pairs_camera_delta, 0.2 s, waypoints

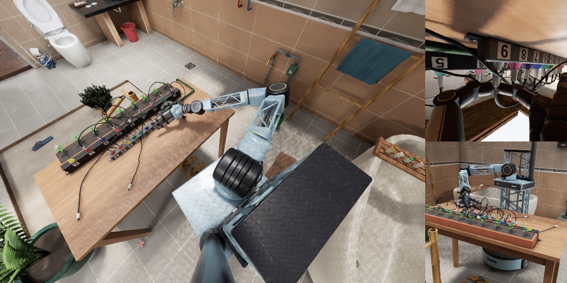R -359 -213 978, -97 1 26, -13 86 -49, 7, tips 0 -18 158, 30 125 157, 0 13 160, -30 124 157. Base. Camera 831, 0 -49 -87

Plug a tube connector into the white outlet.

position x=+5 y=+2 z=+4 rotation rx=+0.5 ry=+0.0 rz=+0.0 grip=-7 thumb thumb_x=+0 thumb_y=+19 thumb_z=-12 index index_x=+0 index_y=-8 index_z=+7 middle middle_x=+0 middle_y=-29 middle_z=-21 ring ring_x=+0 ring_y=-8 ring_z=+7 | base forward=+0 left=+0 turn_left=+0.0
